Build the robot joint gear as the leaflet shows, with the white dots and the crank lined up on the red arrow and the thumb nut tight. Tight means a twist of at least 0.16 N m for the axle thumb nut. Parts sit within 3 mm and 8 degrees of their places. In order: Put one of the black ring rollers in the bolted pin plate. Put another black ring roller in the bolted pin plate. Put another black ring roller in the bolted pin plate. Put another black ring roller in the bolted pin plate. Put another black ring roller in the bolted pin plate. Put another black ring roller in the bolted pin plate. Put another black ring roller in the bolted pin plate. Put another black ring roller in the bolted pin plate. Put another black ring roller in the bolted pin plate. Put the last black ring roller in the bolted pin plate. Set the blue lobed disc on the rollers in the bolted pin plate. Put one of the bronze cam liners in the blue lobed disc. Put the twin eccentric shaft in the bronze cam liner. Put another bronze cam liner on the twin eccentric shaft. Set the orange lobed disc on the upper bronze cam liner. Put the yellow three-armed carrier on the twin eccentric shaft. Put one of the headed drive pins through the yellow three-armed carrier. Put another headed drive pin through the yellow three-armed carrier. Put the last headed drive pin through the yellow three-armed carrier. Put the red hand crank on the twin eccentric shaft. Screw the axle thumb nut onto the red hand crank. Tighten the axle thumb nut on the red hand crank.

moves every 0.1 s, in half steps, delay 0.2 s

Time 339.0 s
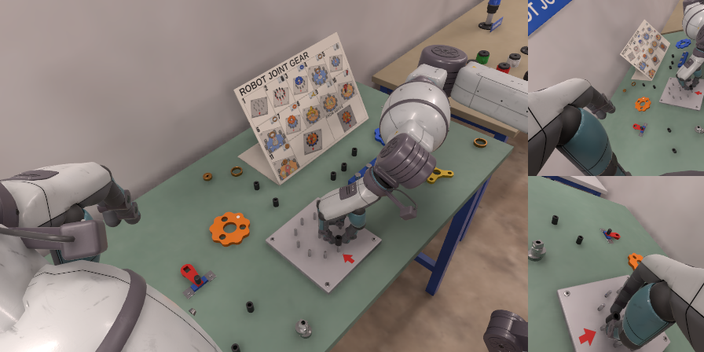C544 R523687384499600500401499512001t521542653i525573655m509554582e602645484 L449584304500600500508500400119t521514652i530370654m506370654e512614249

hold
hold
R499502502
R499508502
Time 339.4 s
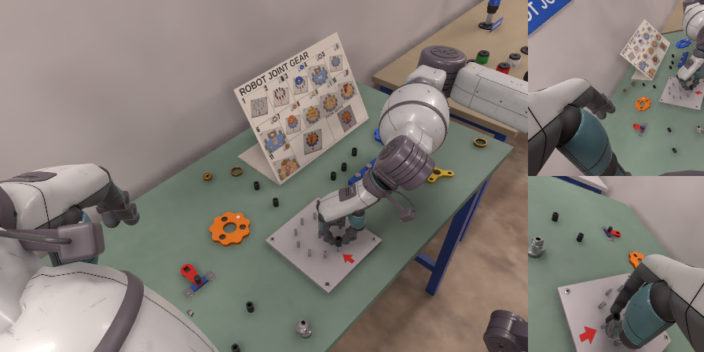C544 R523687383500600500401500512002t521542653i525573655m509555579e602645484 L449584304500600500508500400119t521514652i530370654m506370654e512614249

R499518502
R502518501
hold
R500502500
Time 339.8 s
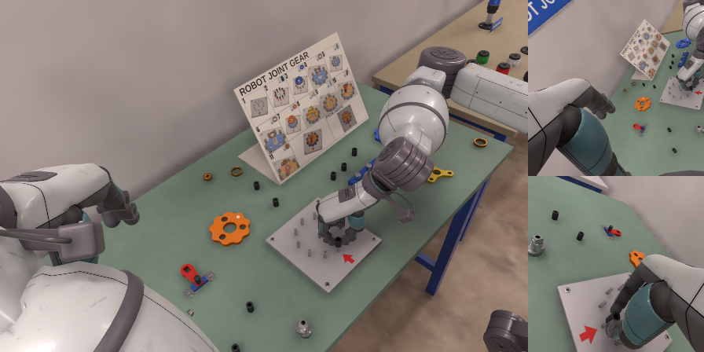C544 R523690384500600500401500512002t521542653i525572654m509555579e602647484 L449584304500600500508500400119t521514652i530370654m506370654e512614249

hold
hold
R499520502
R499538502
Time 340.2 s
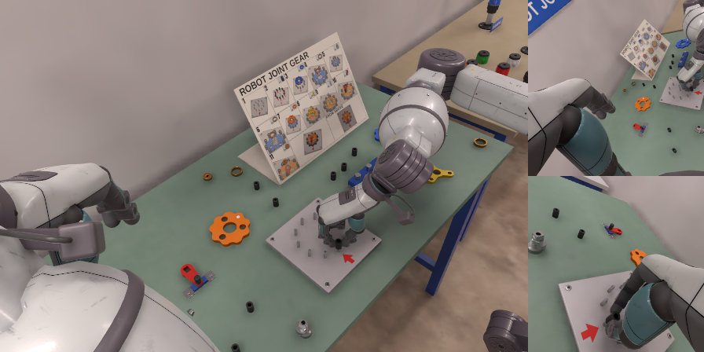C544 R523690384500600500401500512002t521542653i525572654m509555579e602647484 L449584304500600500508500400119t521514652i530370654m506370654e512614249

R500532500
Rt502509498i500492498m500501500
hold
hold
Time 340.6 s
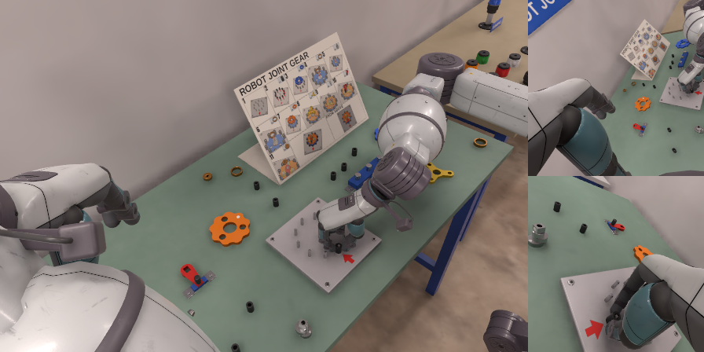C544 R523695384500600500401500512002t521541653i525572654m509555579e602650484 L449584304500600500508500400119t521514652i530370654m506370654e512614249

Rt502507498i501494498
Rt501502499i500498499
Rt500499500i500501500
hold
Rt500499500i500501500
Ri500501500
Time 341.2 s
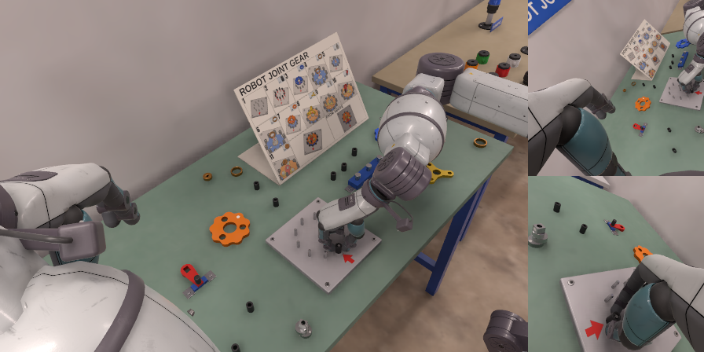C544 R523695384500600500401500512004t521540653i524573655m509556579e602650484 L449584304500600500508500400119t521514652i530370654m506370654e512614249

R500502500t500497500i499504500
R500498500t501493500i499509500m500498503
R499474502t501489500i498515500m500499504e500478500
R499444507m500499509e503460503
R502424523t500497500i499505500m500501506e515452510
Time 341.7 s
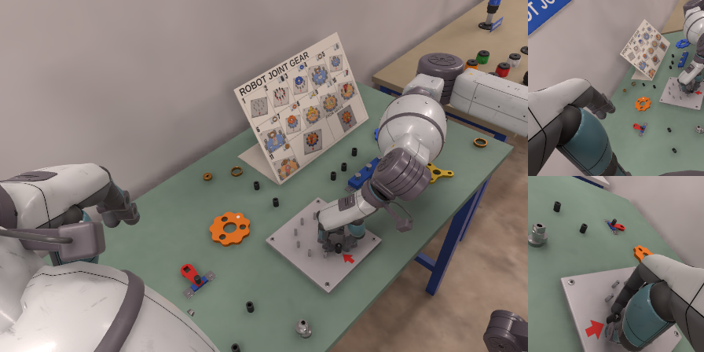C544 R523695384500600500401500512012t521535653i523579654m509555580e602649484 L449584304500600500508500400119t521514652i530370654m506370654e512614249

R505428546i500499500m500500508
R507452582m500500503
R510484613498496499500m500500503
R511508630m500500503e609514557
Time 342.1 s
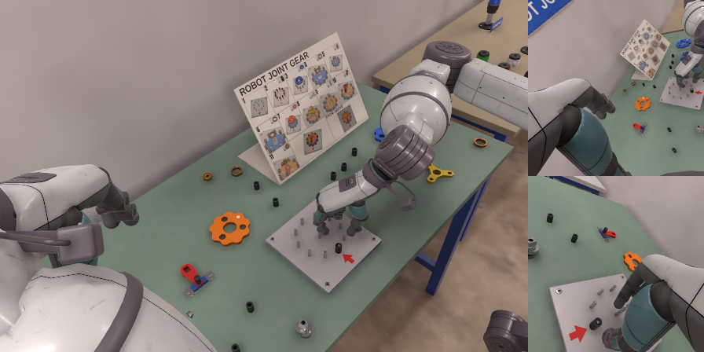C544 R524681391499600501401499512021t522529653i522587654m509554589e610641490 L449585303500600500508500400119t521514652i530370654m506370654e512614249

R511518632498496499500e612516553
R511520630500496500500e610520546
R511522630500496500500e607520538
R511520630500496500500e601514530
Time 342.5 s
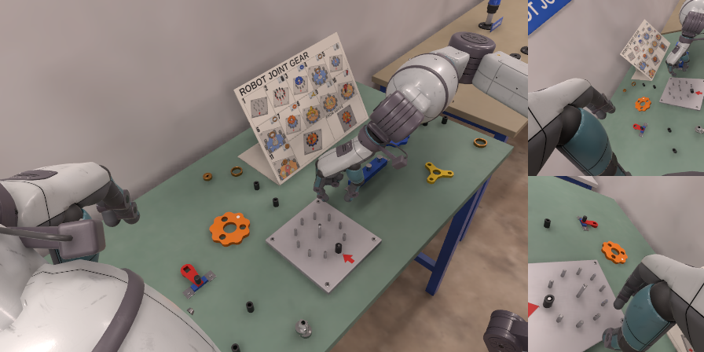C544 R526682418500600500400500509020t522530653i522586654m509554592e633645501 L449584304500600500508500400119t521514652i530370654m506370654e512614249

R511524624500496500500
R508534593
R503540555
R502530523
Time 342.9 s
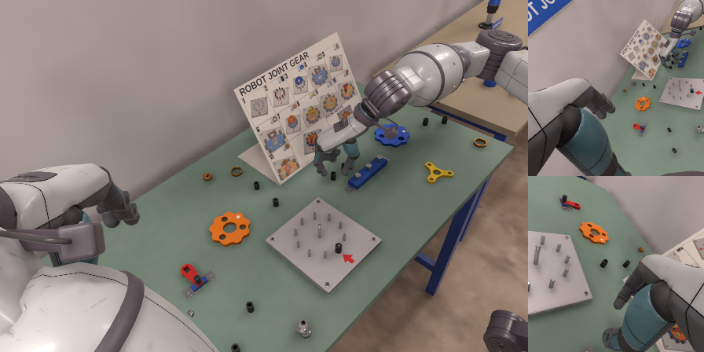C544 R528687444500600500400500506020t522530653i522586654m509554593e651649506 L449584304500600500508500400119t521514652i530370654m506370654e512614249

hold
hold
hold
R500514500t500502500
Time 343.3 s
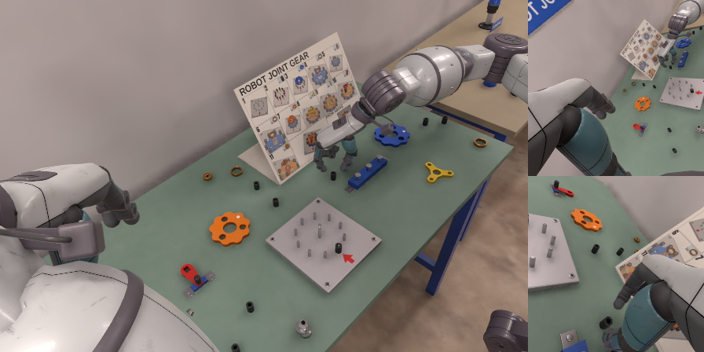C544 R528692449500600500400500506020t522530653i522586654m509554593e654651506 L449585304500600500508500400119t521514652i530370654m506370654e512614249

R500526500500498500500t500505500i501496500
R501530498
R500526500t499504500i500496500
R500516500t500504500i500496500
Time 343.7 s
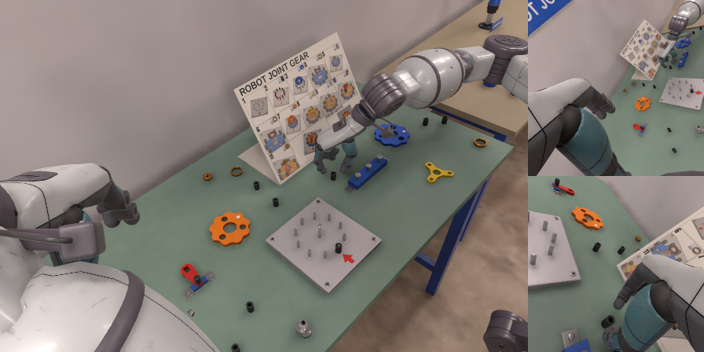C544 R528695449500600500400500505016t522533653i523584655m509554593e654653506 L449584304500600500508500400119t521514652i530370654m506370654e512614249

R500506500t500504500
Rt500504500i500496500
Rt500504500i501496500
Rt500504500
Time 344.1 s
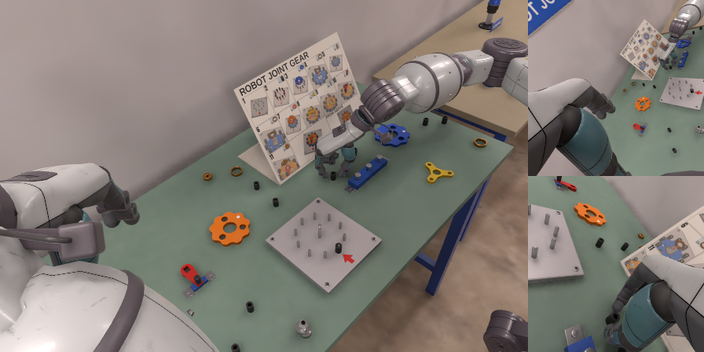C544 R528698449500600500400500505009t522537653i523580655m509554593e654654506 L449584304500600500508500400119t521514652i530370654m506370654e512614249

Rt500504500i501496500
Rt500504500i500496500
R500496497t499500500i499501500
R493478486500502500500t500503499i500498499m500500499e481484497
